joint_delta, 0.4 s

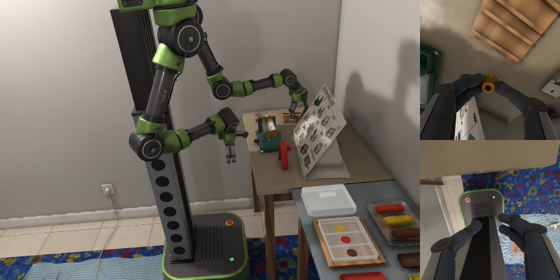R joints -33 -37 128 33 -72 118, 203 -79 874, -1 -3 -100, 0 -100 3, 28, tips 0 -24 146, 12 22 147, -12 22 147. L joints 7 11 85 -3 -59 -166, 592 274 865, -3 -11 -99, 95 32 -6, 23, tips 0 20 144, 12 -20 146, -12 -21 146. Torso joints 709. Base. Camera 205 -1260 1659, -6 86 -50, 99 0 -12

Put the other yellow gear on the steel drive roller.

R500500500500500500501t500500500i500500500m500500500 L654448618728261619486t500488495i500511497m500511497 B500500500
